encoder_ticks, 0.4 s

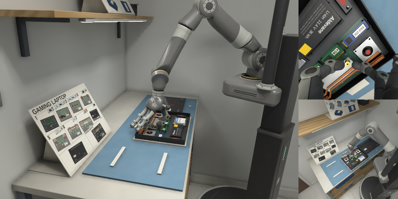R joints -49 45 3 108 -10 27 -27, 387 422 43, 2 6 -100, 28 96 6, 18, tips 0 -22 158, 30 125 157, 0 20 161, -30 124 158. Torso joints 873. Base. Camera -390 1315 593, 64 -70 -32, -73 -68 2
1490,2565,2085,3273,1934,2357,1743,18,0,-22,158,30,125,157,0,20,161,-30,124,158,873,0,0,2048

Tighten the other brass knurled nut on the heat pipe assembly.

1635,2593,2246,3248,1732,2428,1269,18,0,-22,158,30,125,157,0,19,160,-30,126,156,873,0,0,2048
